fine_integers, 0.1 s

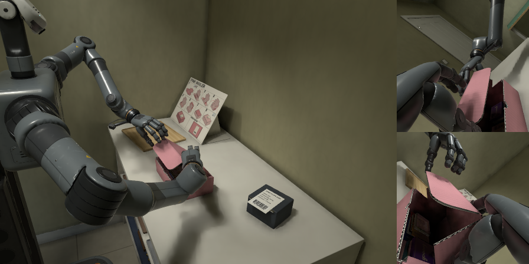R 540 -134 122, 38 52 -77, 18 77 61, 89, tips 16 -5 124, 29 101 125, 6 100 125, -17 100 121. L 449 25 174, 45 -45 -77, -21 78 -59, 72, tips 17 -3 125, 28 -91 125, 6 -92 125, -17 -91 121. Base. Camera 180 -947 681, 39 82 -42, 91 -42 3
53986,-13445,12193,4230,26617,8707,8857,1597,-456,12411,2855,10100,12469,560,10003,12462,-1735,9992,12106,44934,2484,17367,-4885,25952,-7901,7192,1718,-318,12461,2758,-9090,12522,560,-9230,12482,-1654,-9100,12116,0,0,0

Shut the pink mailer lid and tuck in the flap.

54052,-13278,11657,4218,26611,8785,9149,1797,-856,12311,2853,9985,12500,560,9986,12443,-1743,9985,12112,43745,1369,17061,-4911,25929,-8017,6318,1718,-818,12361,2758,-8790,12522,560,-8730,12482,-1587,-8570,12125,0,0,0
